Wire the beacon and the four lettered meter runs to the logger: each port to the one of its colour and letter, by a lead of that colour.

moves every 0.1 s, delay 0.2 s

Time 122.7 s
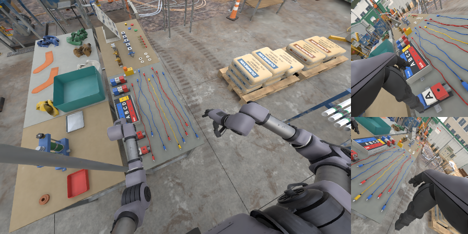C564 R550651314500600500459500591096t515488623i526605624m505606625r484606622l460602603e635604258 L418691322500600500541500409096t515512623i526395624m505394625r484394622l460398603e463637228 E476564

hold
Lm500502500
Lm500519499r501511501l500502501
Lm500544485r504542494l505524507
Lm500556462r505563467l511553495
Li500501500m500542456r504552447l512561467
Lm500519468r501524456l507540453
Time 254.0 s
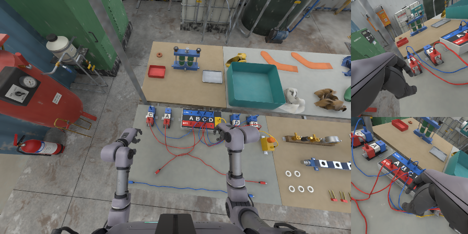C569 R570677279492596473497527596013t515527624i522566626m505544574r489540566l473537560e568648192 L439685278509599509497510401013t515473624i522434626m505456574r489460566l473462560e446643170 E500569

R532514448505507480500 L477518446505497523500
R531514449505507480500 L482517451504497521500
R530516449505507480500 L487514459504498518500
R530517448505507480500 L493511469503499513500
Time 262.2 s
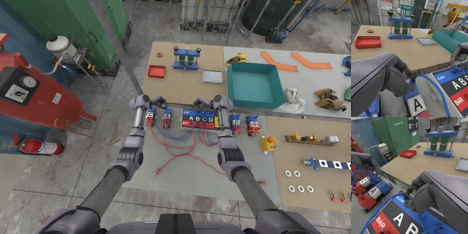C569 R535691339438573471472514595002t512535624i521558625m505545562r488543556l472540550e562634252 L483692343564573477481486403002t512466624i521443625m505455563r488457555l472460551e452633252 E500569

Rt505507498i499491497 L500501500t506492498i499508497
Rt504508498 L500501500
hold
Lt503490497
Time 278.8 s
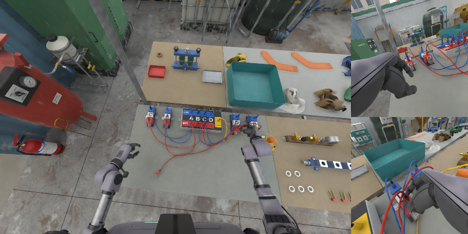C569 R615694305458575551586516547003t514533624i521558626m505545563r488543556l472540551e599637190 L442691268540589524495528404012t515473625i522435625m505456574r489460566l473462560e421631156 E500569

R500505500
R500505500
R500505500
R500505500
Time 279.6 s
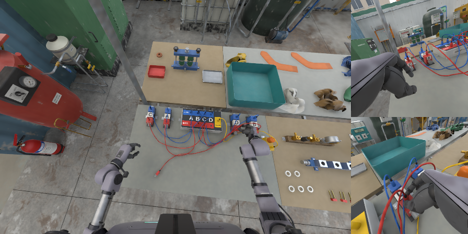C569 R615697306458575551586517548003t514533624i521557625m505545563r488543556l472540551e597639191 L442691268540589524495528404012t515473625i522435625m505456574r489460566l473462560e421631156 E500569

Rt503519494i498483493
Rt504521493i499481492
R499503499
hold
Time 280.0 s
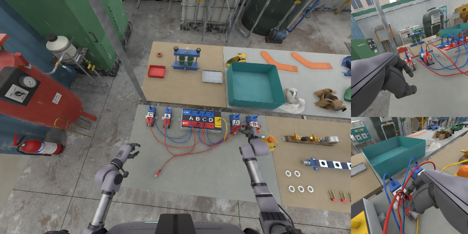C569 R615698305458575551586517547002t512534624i521557625m505545563r488543556l472540551e597639191 L442691268540589524495528404012t515473625i522435625m505456574r489460566l473462560e421631156 E500569

R499503500499500500500t506528488i498474486
R499503501496500500500t506532486i497471484
R498505501495500500500t507533485i498470483
R497509499
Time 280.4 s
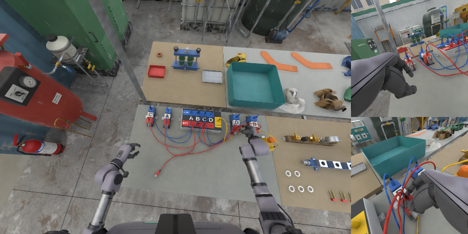C569 R615698306458577548586518547001t511534624i521556625m505545563r488543556l472540551e597639192 L442691268540589524495528404012t515473625i522435625m505456574r489460566l473462560e421631156 E500569

R497513496t508533485
R497515495
R497517495
R498517495
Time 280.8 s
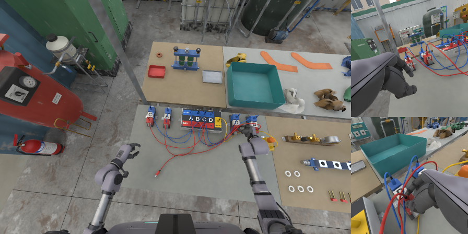C569 R614699306458577548586518547001t510534624i521556625m505545563r488543556l472540551e595640192 L442691268540588524495528404012t515473625i522435625m505456574r489460566l473462560e421631156 E500569

R498513495
R501505497
R502502498
hold
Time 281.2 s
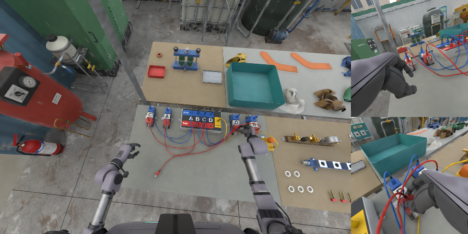C569 R614699306457577548586518547001t510534624i521555624m505545563r488543556l472540551e596640193 L442691268540588524495528404012t515473625i522435625m505456574r489460566l473462560e421631156 E500569

R501503499499500499500
hold
hold
R503503499499500505500
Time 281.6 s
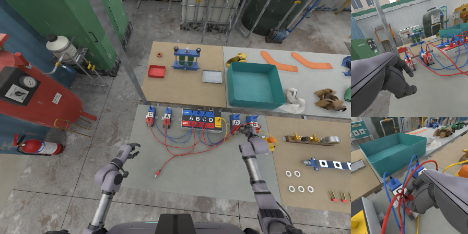C569 R615699306458577547586518547001t509534624i521555624m505545563r488543556l472540551e596639193 L442691268540589524495528404012t515473625i522435625m505456574r489460566l473462560e421631156 E500569

R504504500498500510500
R503509498498500508500
R499514496
R497518494
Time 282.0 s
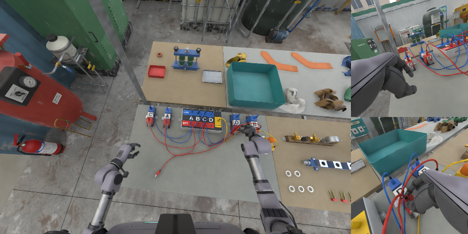C569 R615699307450573546584527547001t509533624i521554624m505545563r488543556l472540551e599638194 L442691268540589524495528404012t515473625i522435625m505456574r489460566l473462560e421631156 E500569

R496520494
R496518494
R496517494
R499507496
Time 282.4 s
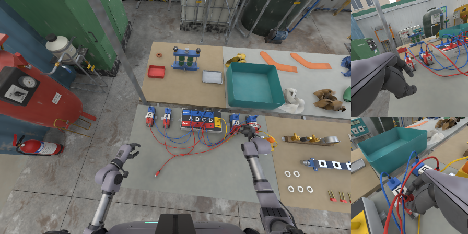C569 R615702307450573547584527547001t508533624i521553624m505545563r488543556l472540551e597639195 L442691268540588524495528404012t515473625i522435625m505456574r489460566l473462560e421631156 E500569

R501500498
R501499499
hold
hold
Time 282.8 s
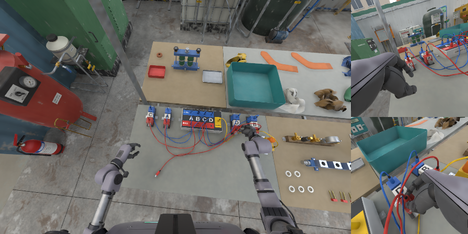C569 R615701307450574546584528546001t508533624i521553624m505545563r488543556l472540551e599638195 L442691268540589524495528404012t515473625i522435625m505456574r489460566l473462560e421631156 E500569

hold
R501500499t506518494i499485493
R500499500t501500500i500499500
R500498500t500499500i500501500
R500497498
R504496492t501500500i500500499
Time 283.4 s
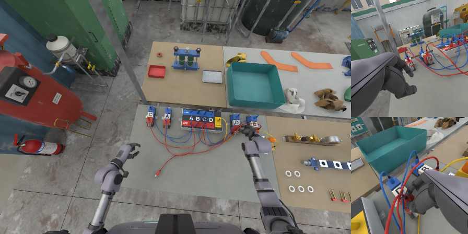C569 R615701307451574546584528546004t507531624i521555625m505545563r488543556l472540551e599638195 L442691268540589524495528404012t515473625i522435625m505456574r489460566l473462560e421631156 E500569

R508494484t500499500i500500499 L500500500
R513492475t500495500i500503500m500500501
R514489469500499500500t504494500i501508501m500499505r500498504l500499504
R510487467499492499500t506496500i501508501m500500506r500499505
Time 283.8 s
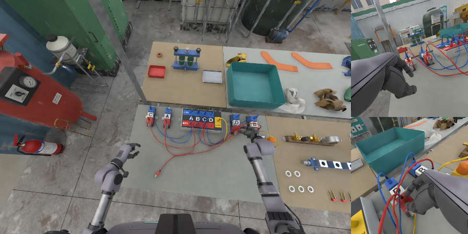C569 R619698299451574546584527546007t507529624i521558624m505545563r488543556l472540551e604634189 L442691268540589524495528404012t515473625i522435625m505456574r489460566l473462560e421631156 E500569

R501487466499483498500m500500506r500499505l500499504
R491489467499475496500t504500501i500503501m500500506r500499506l500499504
R484492469500471495500m500499505l500499504
R480495472502470495500r500499504
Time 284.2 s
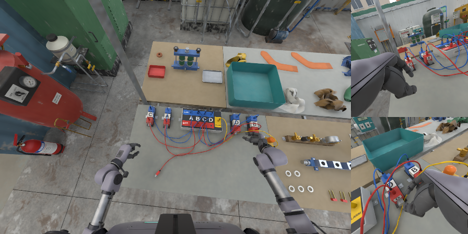C569 R618693285444577531571525566013t514526624i522565625m505544571r489541563l473538557e618619179 L442691267540588524495528404012t515473625i522435625m505456574r489460566l473462560e421631156 E500569

R477496474503470495500t501501500m500500502
R475497477505472494500
R475498480506474494500l500500501
R475499483507475495500
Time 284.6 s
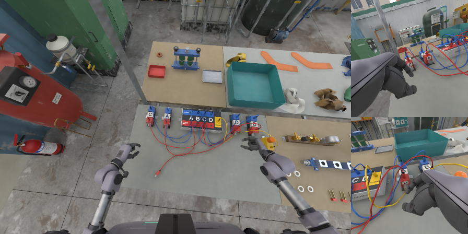C569 R608692274442581512541516590013t515527625i522566626m505544574r489540566l473538559e626607176 L442691268540589524495528404012t515473625i522435625m505456574r489460566l473462560e421631156 E500569

R475499484508476495500
R476499486508478495500
R475499487508479496500
R476499489509481497500
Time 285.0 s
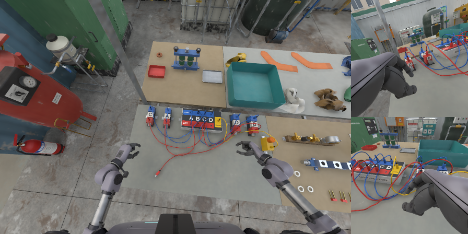C569 R600691268446584504514504599013t515527625i522566626m505544574r489540566l473538560e629602176 L442691268540589524495528404012t515473625i522435625m505456574r489460566l473462560e421631156 E500569

R477499490510481497500
R477500490510482497500
R477500490510482497500
R475501490512482497500
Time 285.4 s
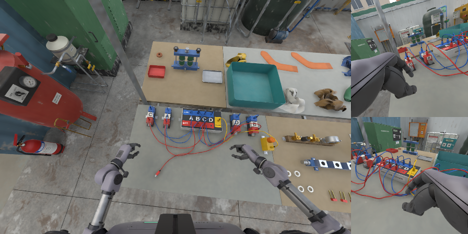C569 R590691263449586502488491599013t515527625i522566626m505544574r489540566l473538560e630601177 L442691268540589524495528404012t515473625i522435625m505456574r489460566l473462560e421631156 E500569

R474501490513481497500
R471501490515479497500
R468500490517477497500
R467501490519477498500
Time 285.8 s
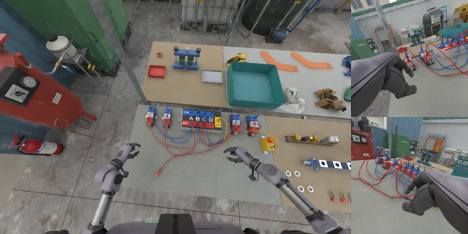C569 R580692259452588504461475589013t515527625i522566626m505544574r489540566l473538560e628604176 L442691268540589524495528404012t515473625i522435625m505456574r489460566l473462560e421631156 E500569

R466502490520476499500
R468502490521476499500
R468502491521476499500
R468502491521475499500
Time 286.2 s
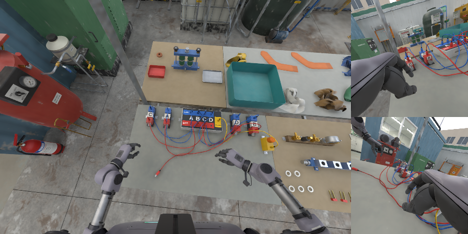C569 R565692254451586515433452556013t515527625i522566626m505544574r489540566l473538560e620614173 L442691268540589524495528404012t515473625i522435625m505456574r489460566l473462560e421631156 E500569

R468503492522475500500
R469503492522475500500
R471503492521476500500
R472504492521476500500
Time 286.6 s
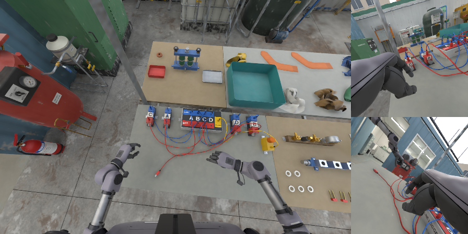C569 R553693252446581522421442519013t515527625i522566626m505544574r489540566l473538560e609625172 L442691268540589524495528404012t515473625i522435625m505456574r489460566l473462560e421631156 E500569

R472504493521476500500
R473504494521476499500
R474504493521475499500
R476504493521475499500
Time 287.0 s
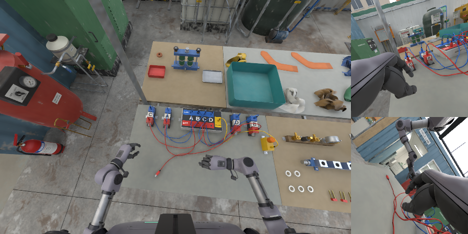C569 R541694249437573526422443473013t515527625i522566626m505544574r489540566l473538560e595635175 L442691268540589524495528404012t515473625i522435625m505456574r489460566l473462560e421631156 E500569

R477504493521475499500
R477504493521475498500
R479505493520476497500
R482507493517479497500
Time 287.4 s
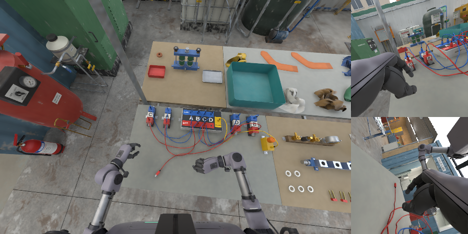C569 R531695246429566524439459433013t515527625i522566626m505544574r489540566l473538560e580642179 L442691268540589524495528404012t515473625i522435625m505456574r489460566l473462560e421631156 E500569

R486507494514483498500
R493505496508490498500
R498502499
R501501501500499499500
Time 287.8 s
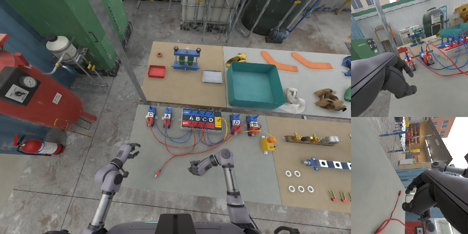C569 R525697243425563520456476413013t515527625i522566626m505544574r489540566l473538560e567646181 L442691268540589524495528404012t515473625i522435625m505456574r489460566l473462560e421631156 E500569

hold
hold
hold
B500500505
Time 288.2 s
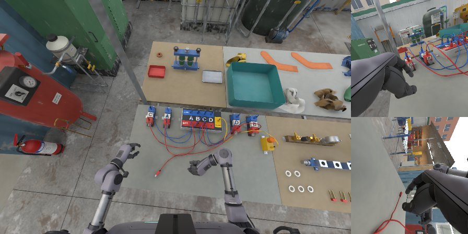C569 R525698243426564519457477413013t515527625i522566626m505544574r489540566l473538560e566646181 L442691268540589524495528404012t515473625i522435625m505456574r489460566l473462560e421631156 E500569

B499501514
B497502525
R499500499 B496503536
B495503545
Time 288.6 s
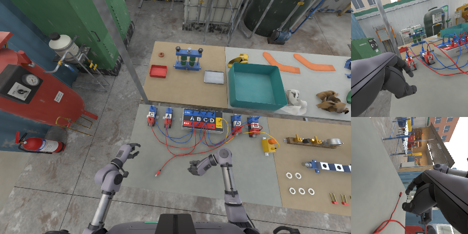C569 R525698243426564519457477413013t515527625i522566626m505544574r489540566l473538560e566646181 L442691268540589524495528404012t515473625i522435625m505456574r489460566l473462560e421631156 E500569

B494503555
B493503562
B493504569
B492505576
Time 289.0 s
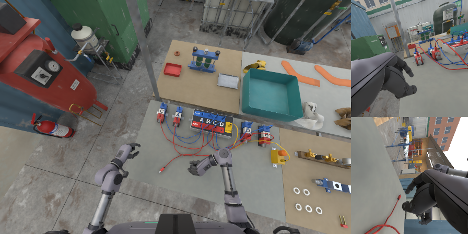C569 R525698243426564519457476413013t515527625i522566626m505544574r489540566l473538560e566646181 L442691268540589524495528404012t515473625i522435625m505456574r489460566l473462560e421631156 E500569

B491505579
B491505582
B491505583
B491505584
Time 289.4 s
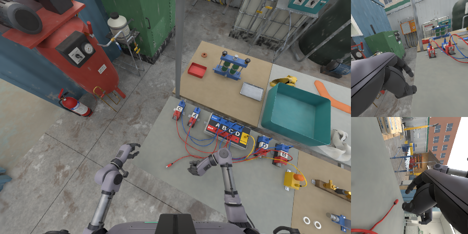C569 R525698243426564519457476413013t515527625i522566626m505544574r489540566l473538560e566646181 L442691267540589524495528404012t515473625i522435625m505456574r489460566l473462560e421631156 E500569

B491505585
B491505582
B492504578
B492504572
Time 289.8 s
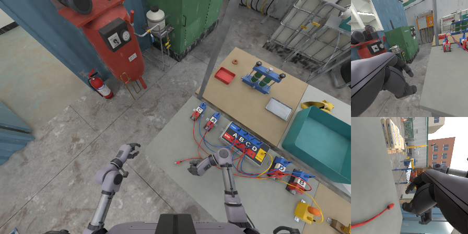C569 R525698243426564519457476413013t515527625i522566626m505544574r489540566l473538560e566646181 L442691267540588524495528404012t515473625i522435625m505456574r489460566l473462560e421631156 E500569

B493504565
B494504558
B495503550
B496502540
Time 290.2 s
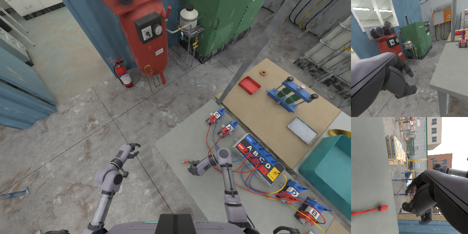C569 R525698243426564519457476413013t515527625i522566626m505544574r489540566l473538560e566646181 L442691267540589524495528404012t515473625i522435625m505456574r489460566l473462560e421631156 E500569

B497502531
B498501521
B499501510
hold
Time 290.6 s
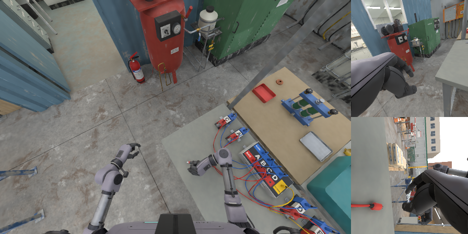C569 R525698243426564519457476413013t515527625i522566626m505544574r489540566l473538560e566646181 L442691267540589524495528404012t515473625i522435625m505456574r489460566l473462560e421631156 E500569

hold
hold
hold
R505505503
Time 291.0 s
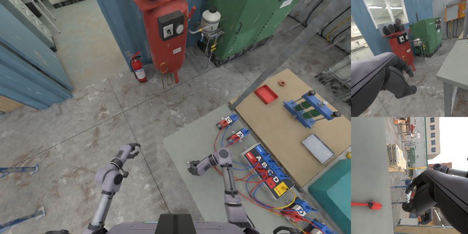C569 R525698243426564519457476413013t515527625i522566626m505544574r489540566l473538560e566646181 L442691268540589524495528404012t515473625i522435625m505456574r489460566l473462560e421631156 E500569

R510510506
R514515508
R514518508
R511518506
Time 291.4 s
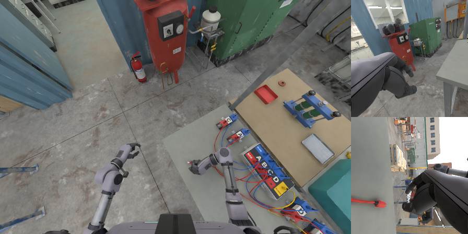C569 R529702245425564519457476413013t515527625i522566626m505544574r489540566l473538560e569646184 L442691268540589524495528404012t515473625i522435625m505456574r489460566l473462560e421631156 E500569

R506514503
R502509501
hold
R500501500
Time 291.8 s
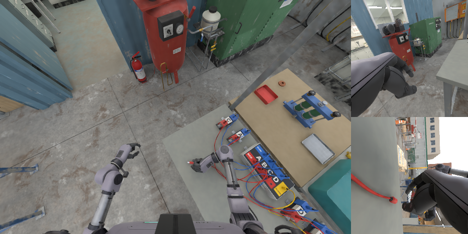C569 R531707247425564519457476413013t515527625i522566626m505544574r489540566l473538560e570647188 L442691268540589524495528404012t515473625i522435625m505456574r489460566l473462560e421631156 E500569

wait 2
R500508501500499500500
R501515502
R500518502
R500517500
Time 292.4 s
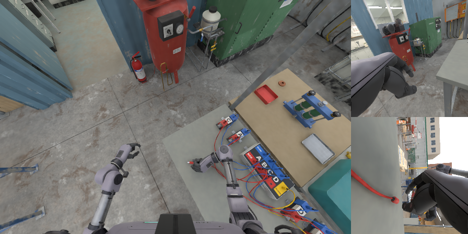C569 R531710247425564519458476413013t515527625i522566626m505544574r489540566l473538560e569647191 L442691267540589524495528404012t515473625i522435625m505456574r489460566l473462560e421631156 E500569

R500513500
R500509500
hold
hold
